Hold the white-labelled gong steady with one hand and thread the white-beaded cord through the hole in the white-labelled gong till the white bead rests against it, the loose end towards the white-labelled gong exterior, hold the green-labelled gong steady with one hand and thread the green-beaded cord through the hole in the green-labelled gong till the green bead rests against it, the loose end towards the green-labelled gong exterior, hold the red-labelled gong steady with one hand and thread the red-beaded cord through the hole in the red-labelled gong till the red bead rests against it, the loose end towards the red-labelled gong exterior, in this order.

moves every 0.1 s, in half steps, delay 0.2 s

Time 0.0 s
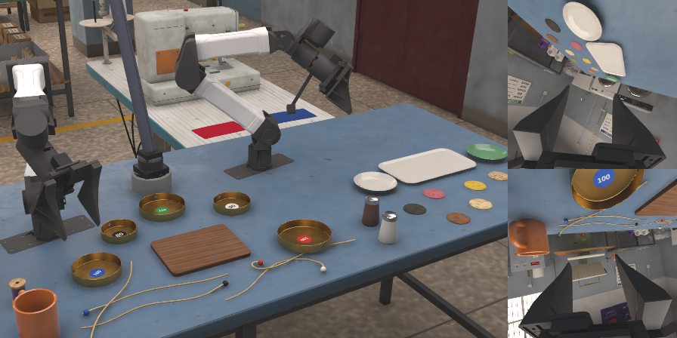C526 R420667528563553444568498574075 L562656661579559481511516598075

hold
L497500487502508501500
L492500469504520501500
L484500439507538504500
R500500500500500500497 L476500416511556505494
R515504500501494504500 L463506404513568506500
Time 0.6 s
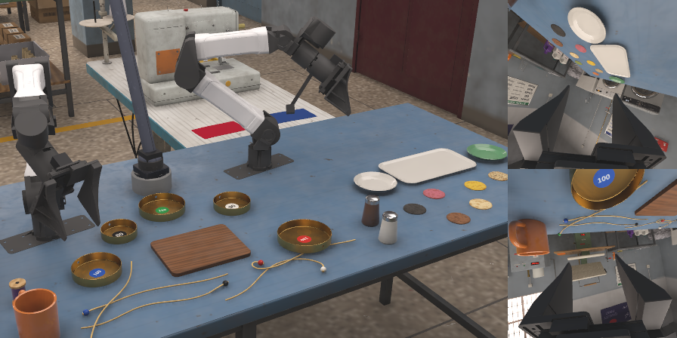C526 R420667528563553444568498574075 L562656657576560475520515597075

R535510500501484511491 L448514404515574504490
R567518498503470519500 L431524412515574504500
R599528497503456528493 L421532418515576504491
R616536500503446534500 L417536425516576502500
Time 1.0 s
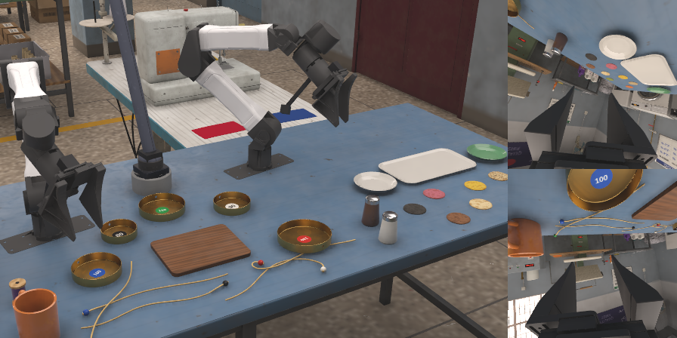C526 R424668528564557448563500578063 L554658639558565450559509580059

R620538501501442534491 L419538427515576500492
R625540500500438535500 L420540430513576499500
R627544498500434535492 L423538435511574499491
R629544499500430535500 L423538435509572498500
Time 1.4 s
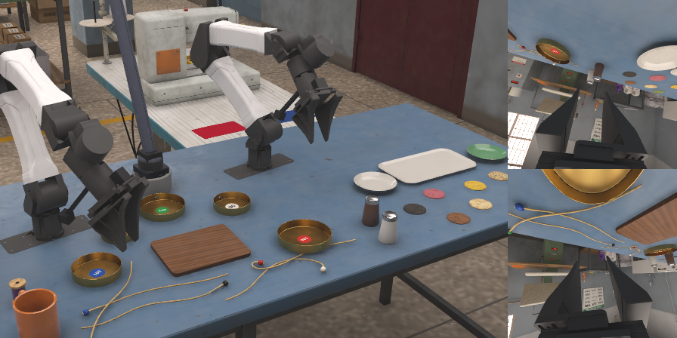C526 R443673528565569468537508593047 L541663626532570436588504548042

R626546502501428534493 L421538434509574498495
R623544506500428531500 L413542438507574496500
R615540503500430531491 L406548449507574496500
R616538501500430529500 L400554457505572497500
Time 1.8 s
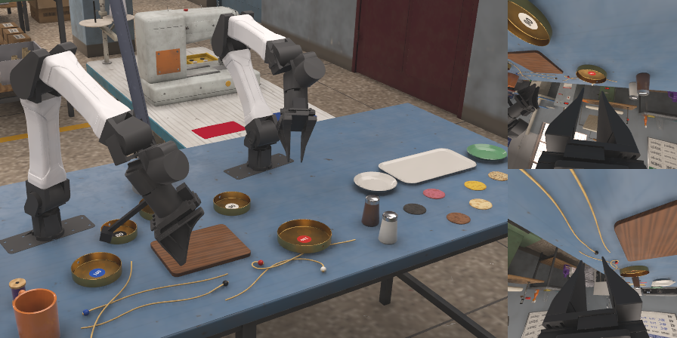C526 R470682527555584499485512598032 L524671612495574433600501494028

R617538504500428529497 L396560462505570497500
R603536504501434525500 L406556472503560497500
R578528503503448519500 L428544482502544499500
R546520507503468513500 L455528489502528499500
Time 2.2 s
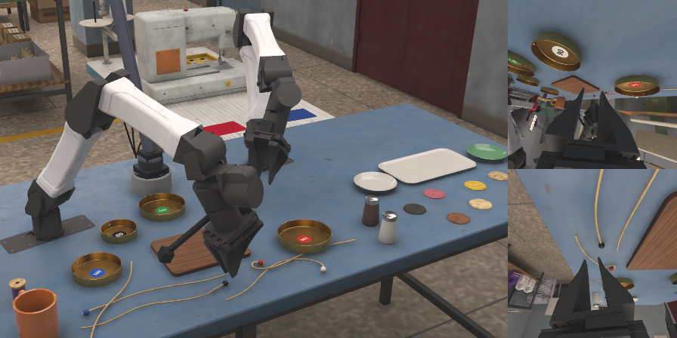C526 R491688527537591516446507584020 L508680605471577443589500454028

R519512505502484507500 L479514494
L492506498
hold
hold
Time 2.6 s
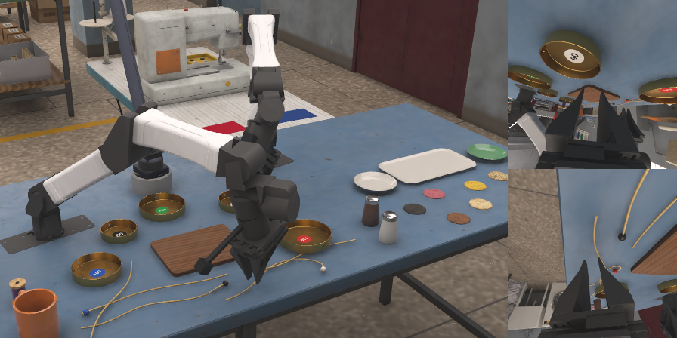C526 R501692527524594525426501568020 L498686603460578452577500437028

L502500501
L509504505500504500500
L520510512500506500495
L533516522499510502500
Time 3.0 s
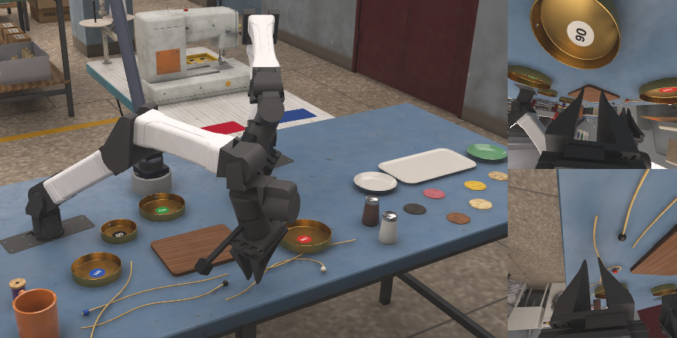C526 R502692527524594525426501567020 L498686603460578452577500436028

L542524526501512502494
L539532523501510502500
L529536516500508500500
L513534512
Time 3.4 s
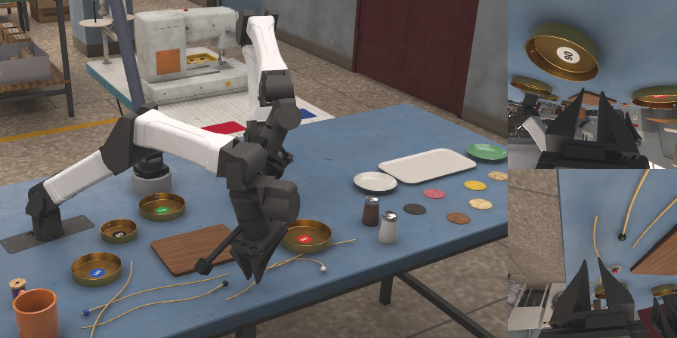C526 R502692527524594525426501567020 L504690606457578455573501432028

R498500499 L505528505
hold
L502508501500500500500
L500502500
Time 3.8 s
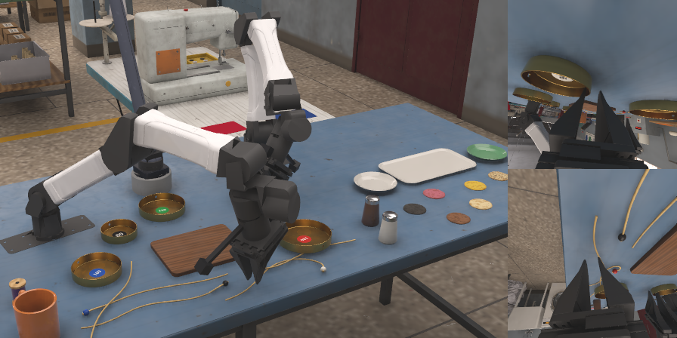C526 R501692527524594525426501567020 L507695608455578456571501430022

L501500498500500500497
L501500498500500500478
hold
hold
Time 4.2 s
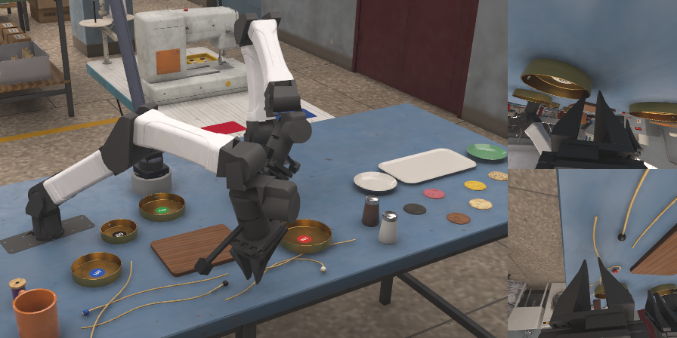C526 R501692527524594525426501567020 L507696609455578456571502430008

L502500499
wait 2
L502494499498498499500
L504488495500494500500
L510486488500480500500
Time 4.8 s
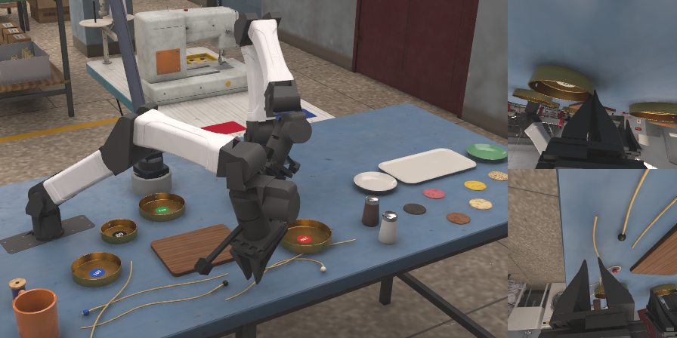C526 R501692527524594525426501567020 L507696608455578456571502430002

L514488481500464500500
L517490476499450502500
L520494474499438502500
L522496475498432501500
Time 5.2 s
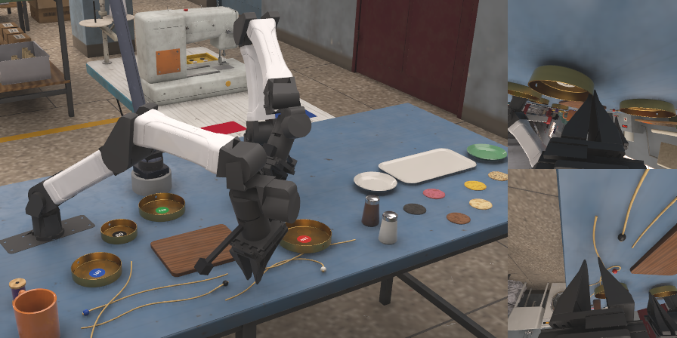C526 R501692527524594525426501567020 L509694607461578452579502439002

L521496479498430501500
L518496486498432501500
L514496496498434501500
L511496505498434501500
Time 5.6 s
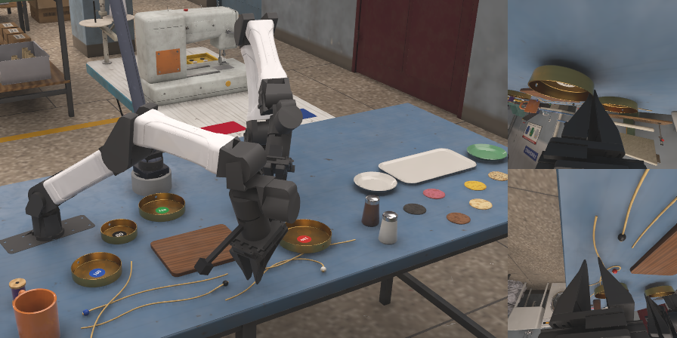C526 R501692527524594525426501567020 L513694603488579440598502482002

L509494513496432501500
L507494521496430499500
L505494528496430499500
L502496536496428501500
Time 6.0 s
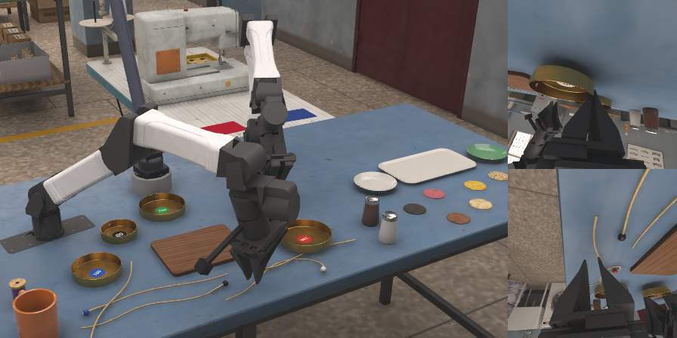C526 R501692527524594525426501567020 L515694605515579440597501526002

L501498540496430501500
L500502535496440501500
L500504529496454499500
L500506515496470499500
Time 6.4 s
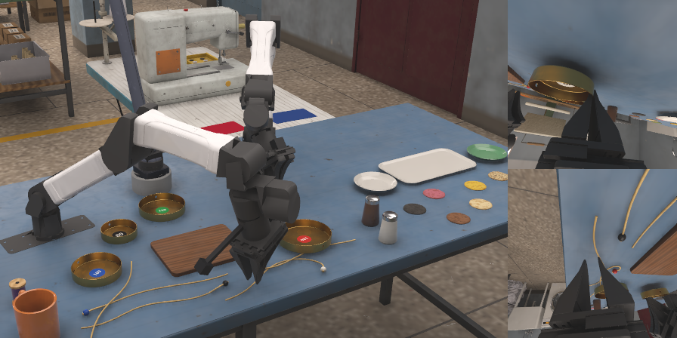C526 R501692527524594525426501567020 L516694613540579453576501565002

L501506504496484501500
L501504496496492501500
hold
hold
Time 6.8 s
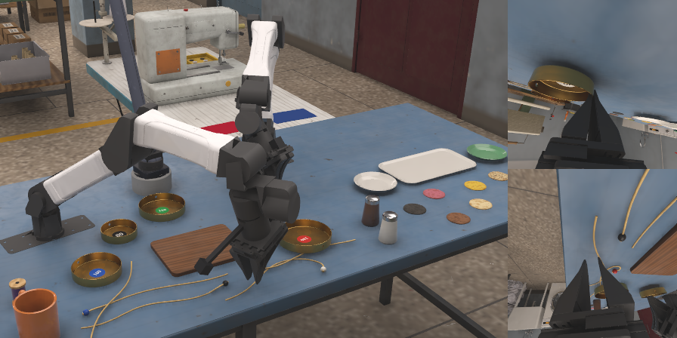C526 R501692527524594525426501567020 L516696617547579460564501577002

L502498494
L502498494496498499520
hold
L502492492
L500480494
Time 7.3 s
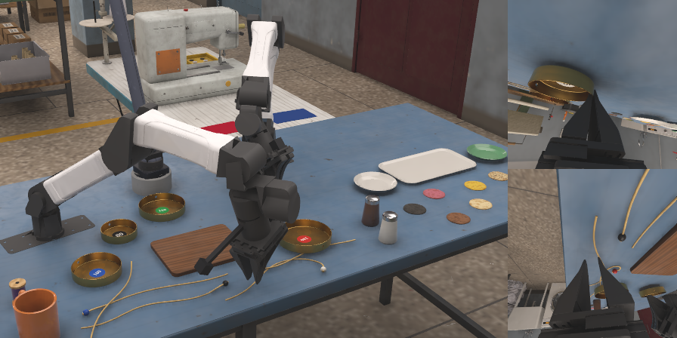C526 R501692527524594525426501567020 L516696618548579461563501577013

L499468496498502501500
L501460496505510504500
L500460492513522506500
L500470484523542508500
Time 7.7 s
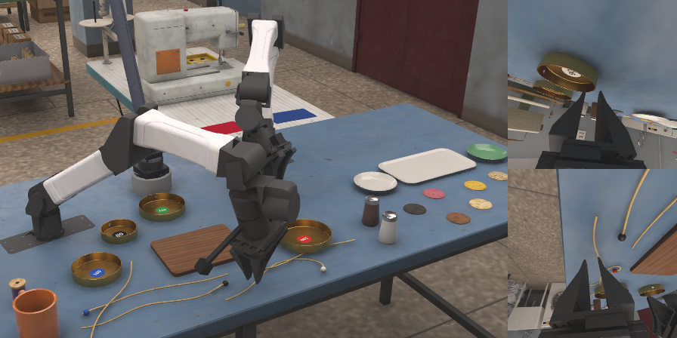C526 R501692527524594525426501567020 L516692617547578459564502577022

L502484478528560512503
L501494473525572515500
L501498473518576516500
L502498471508578515500
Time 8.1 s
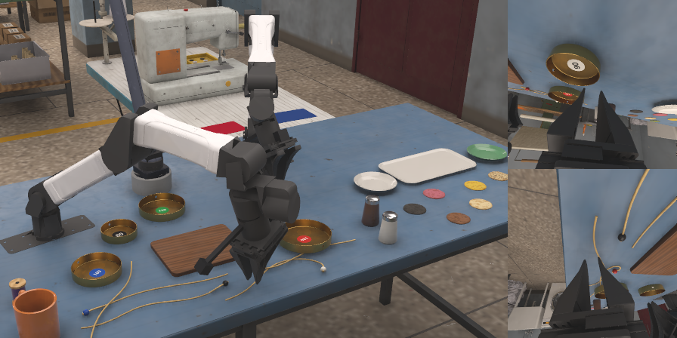C526 R501692527524594525426501567020 L516687614530587461583496555025

L502496469499580512500
L505496468491578510500
L505496468483576510503
L503496468473574507500
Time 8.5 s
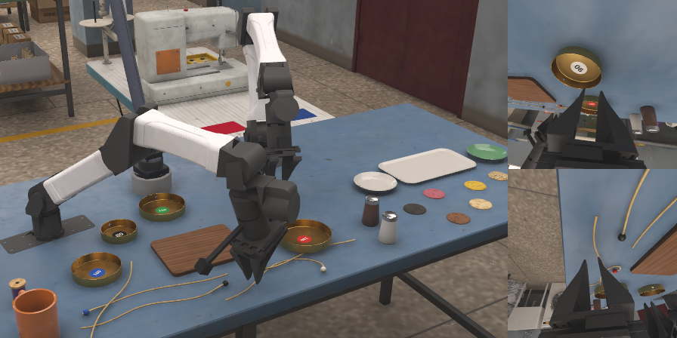C526 R501692527524594525426501567020 L516687609500591458600503507025

L502496469467572505500
L503496476470558502500
L501496482475542501500
L501498488485524500500
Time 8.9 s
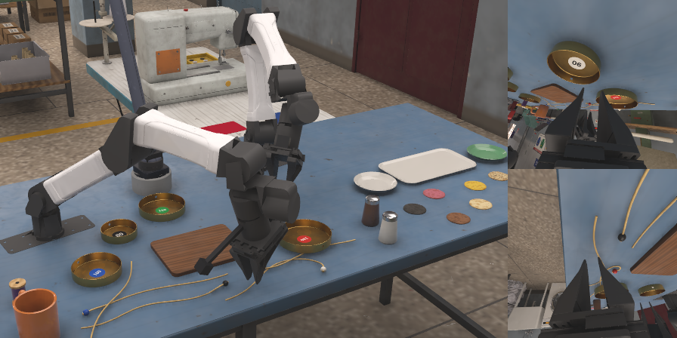C526 R501692527524594525426501567020 L517686603474582449591504460028

hold
hold
hold
R494508500499506502497 L499508496498500501496
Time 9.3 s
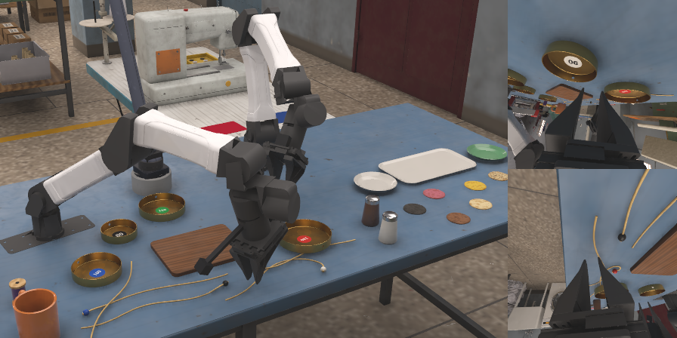C526 R501692527524594525426501567020 L517686602466578447585500447028

R489514501499510502495 L500520492498502501494
R485522500500514500500 L500534492
R486526498501514498500 L502540492
R490524497 L502536494
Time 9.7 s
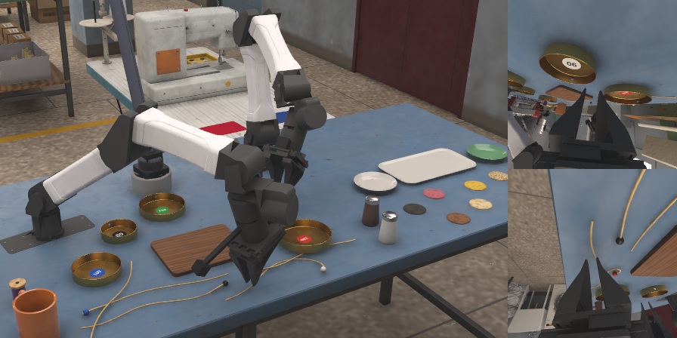C526 R500693527524594524429500570015 L517688601466577447584500446022

R494518498500504500500 L501528496
L501516498
hold
hold
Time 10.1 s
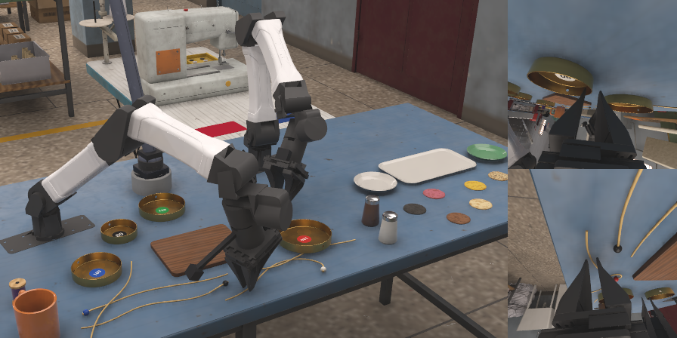C526 R499696527526594523433501574015 L517695600466577447584500446022

R498510499499502502497 L500500500498500501497
R498510499499502502497 L500500500498500501497
hold
L501500498
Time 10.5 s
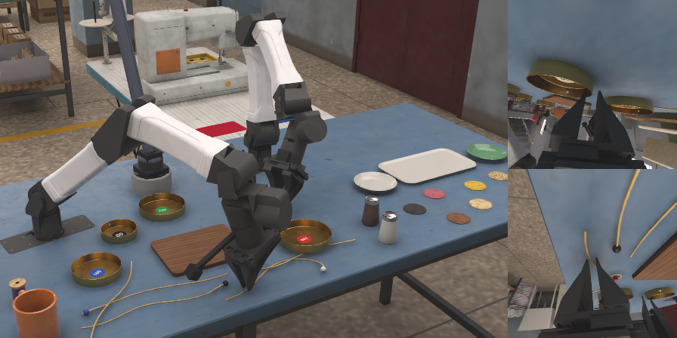C526 R498697527526594523433500574012 L517695600465577446584501446019

R499510496499500502488 L501500498500500500481
hold
hold
hold
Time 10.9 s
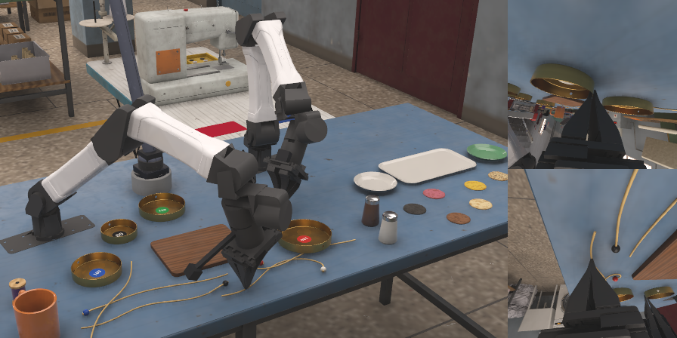C526 R498697527526594524433500574000 L517695600465577447584501446003

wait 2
R499496498495498495500
R494478498493498490500
R489452503490498485500
R489428511487498480500
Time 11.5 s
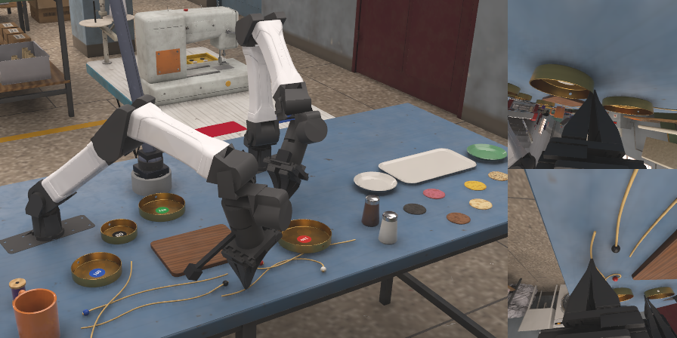C526 R498696527526594523433501574000 L517695600465577447584501446002

R490410528486498475500
R495398548487496473500
R499394562487494473500
R503388571489494474500
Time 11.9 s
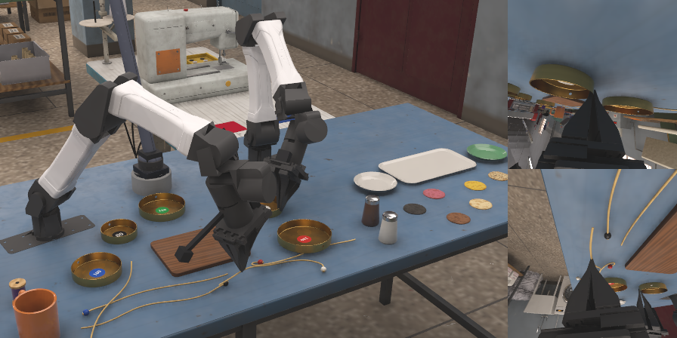C526 R496684530537591517433514573000 L517695600465577447584501446002

R503382578489494474500
R504380580489494472500
R502380582489494472500
R503384580489494474500
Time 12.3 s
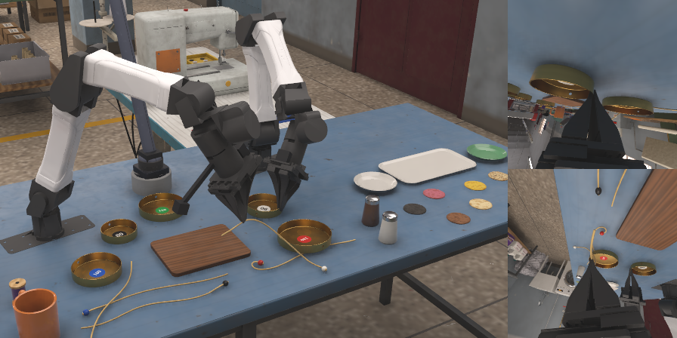C526 R497663543552585512434531568000 L517695600465577447584501446002

R501394584489494478500
R499406591491494481500
R491438606494494490500
R487468619498492499500
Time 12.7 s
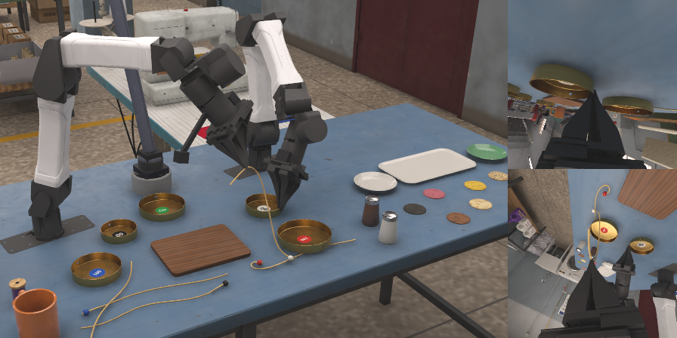C526 R498642558565575508438547563000 L517695600465577447584501446002

R486490631500492506500
R487498635501492511500
R486504639501492511500
R486506639501492513500
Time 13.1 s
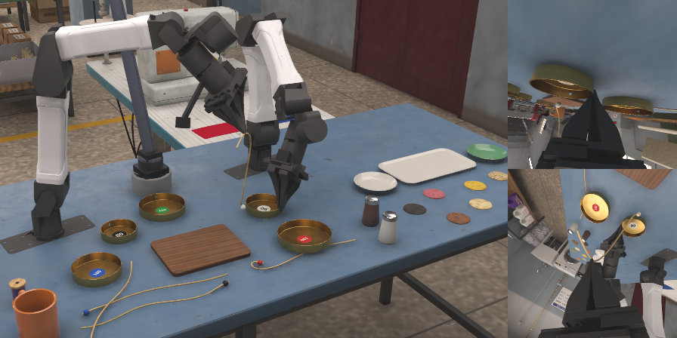C526 R496634580567574510436550558000 L517695600465577447584501446002

R485508633501492513500
R488510625501492511500
R489512597500492508500
R496518567499494504500
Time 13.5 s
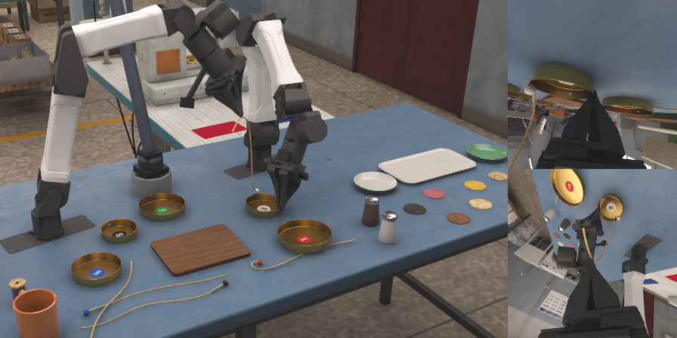C526 R494634606560578514429544555000 L517695600465577447584501446002

R510536532494494498500
R523562507492494492500
R537596487485492485500
R543616481483490481500
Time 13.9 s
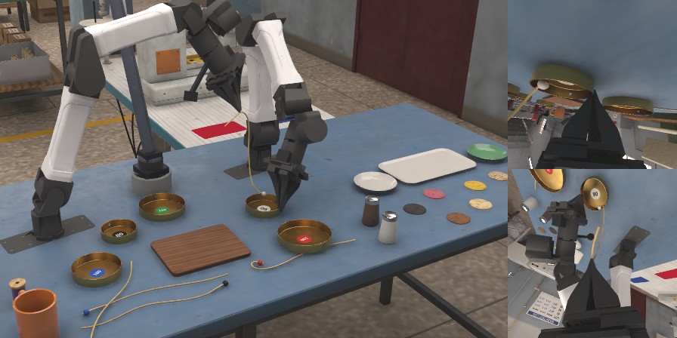C526 R494638621557580516426543551000 L517695600465577447584501446002

R546626478481488478500
R544624475481488480500
R542618476482488482500
R537606479485490485500
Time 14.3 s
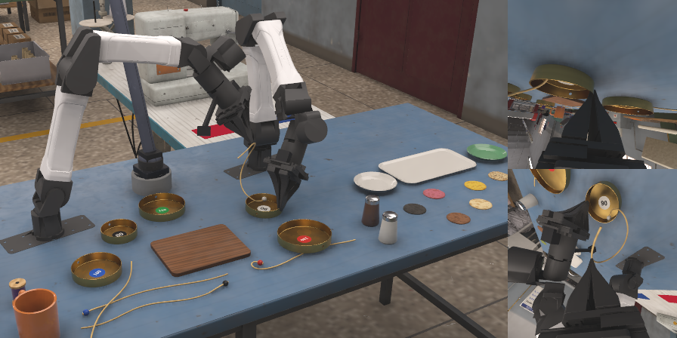C526 R501658618565575512428556542000 L517695600465577447584501446002

R530590481491494489500
R522574481493498494500
R515554485
R507536490
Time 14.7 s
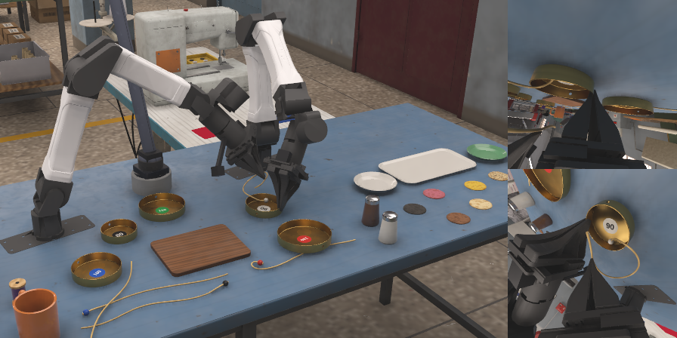C526 R509678614572569509432566532000 L517695600465577447584501446002

R504520495
hold
hold
hold
